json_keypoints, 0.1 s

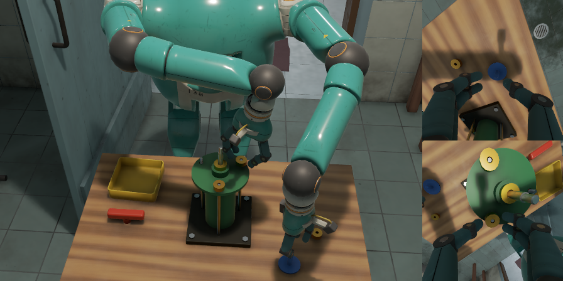R 480 64 208, -11 -16 -98, -57 -80 20, 33, tips 0 -25 145, 12 24 146, -12 24 146. L 639 178 84, -8 7 -99, 81 -58 -11, 35, tips 0 27 146, 12 -26 146, -12 -26 147. Base. Camera 1347 -26 1049, -74 1 -67, 3 100 -1
{"right": {"points": [494.0, 83.5, 325.5, 495.1, 85.3, 202.6, 465.4, 43.1, 213.0], "thumb": [0.0, -25.4, 145.4], "index": [11.5, 24.2, 146.1], "middle": [-11.5, 24.4, 146.4]}, "left": {"points": [648.8, 169.4, 203.5, 661.4, 161.6, 81.3, 616.8, 193.9, 87.1], "thumb": [0.0, 26.9, 145.5], "index": [11.5, -25.5, 146.3], "middle": [-11.5, -25.5, 146.7]}, "base": [0.0, 0.0, 0.000]}

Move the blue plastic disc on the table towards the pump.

{"right": {"points": [501.0, 72.4, 323.8, 505.2, 73.8, 201.1, 458.2, 52.2, 210.4], "thumb": [0.0, -25.0, 144.9], "index": [11.5, 23.9, 146.0], "middle": [-11.5, 24.3, 146.3]}, "left": {"points": [648.8, 169.4, 203.4, 661.6, 161.5, 81.2, 616.7, 193.9, 87.1], "thumb": [0.0, 27.7, 145.5], "index": [11.5, -25.3, 146.3], "middle": [-11.5, -25.7, 146.7]}, "base": [0.0, -0.1, 0.000]}
